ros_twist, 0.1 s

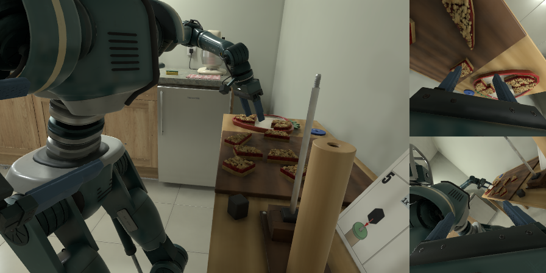R 181 -292 221, 17 98 0, 79 -14 -60, 110. L 341 383 87, 35 19 -92, -60 80 -6, 71. Base. Camera 397 -499 314, -23 91 -34, 96 26 5

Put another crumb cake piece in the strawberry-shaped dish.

right_twist: {linear: {x: 0.000, y: 0.000, z: 0.000}, angular: {x: 0.00, y: 0.00, z: 0.00}}
right_gripper: {position: 0.110}
left_twist: {linear: {x: 0.071, y: -0.154, z: -0.005}, angular: {x: 0.03, y: -0.01, z: -0.57}}
left_gripper: {position: 0.071}
cmd_vel: {linear: {x: 0.000, y: 0.000}, angular: {z: 0.00}}
